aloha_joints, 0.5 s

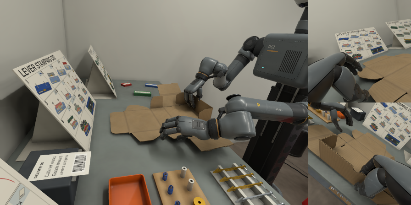R joints 21 13 -29 108 13 -89 39, 554 -55 66, -16 15 -98, 99 7 -15, 0, tips 17 37 123, 24 51 124, 6 50 123, -13 47 121. L joints 41 24 -18 58 76 -35 -20, 776 147 53, 26 -55 -80, -88 21 -43, 52, tips 17 -12 123, 27 -81 125, 6 -81 124, -16 -81 121. Torso joints 643. Base. Camera 1037 574 369, -35 -86 -38, -94 33 11
[0.710, 0.414, -0.306, 1.016, 1.327, -0.607, -0.342, 0.54, 0.017, -0.012, 0.123, 0.027, -0.081, 0.125, 0.006, -0.081, 0.124, -0.016, -0.081, 0.121, 0.362, 0.227, -0.511, 1.877, 0.227, -1.552, 0.687, 0.00, 0.017, 0.037, 0.123, 0.024, 0.051, 0.124, 0.006, 0.050, 0.123, -0.013, 0.047, 0.121, 0.643, 0.000, 0.000, 0.000]

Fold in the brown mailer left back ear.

[0.718, 0.359, -0.327, 0.977, 1.301, -0.559, -0.348, 0.55, 0.016, -0.012, 0.123, 0.026, -0.081, 0.125, 0.006, -0.081, 0.124, -0.016, -0.081, 0.121, 0.397, 0.212, -0.477, 1.869, 0.273, -1.610, 0.689, 0.00, 0.021, 0.066, 0.109, 0.023, 0.034, 0.115, 0.006, 0.042, 0.120, -0.013, 0.043, 0.118, 0.643, 0.000, 0.000, 0.000]
